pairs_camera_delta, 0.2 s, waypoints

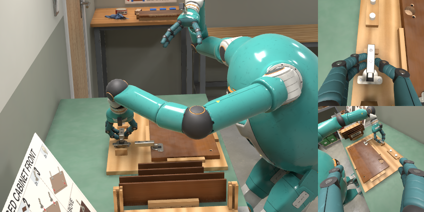R 87 -245 2019, -27 84 -48, -88 -1 47, 126, tips 0 -75 146, 12 74 147, -12 74 147. L -128 94 1829, 0 61 80, 100 -3 2, 14, tips 0 15 145, 12 -16 146, -12 -16 146. Base. Camera 1585, -3 -93 -36

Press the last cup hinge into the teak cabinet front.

L: position x=+0 y=+0 z=+0 grip=-14 thumb thumb_x=+0 thumb_y=-20 thumb_z=-9 index index_x=+0 index_y=+13 index_z=-5 middle middle_x=+0 middle_y=+14 middle_z=-5 | base forward=+0 left=+0 turn_left=+0.0
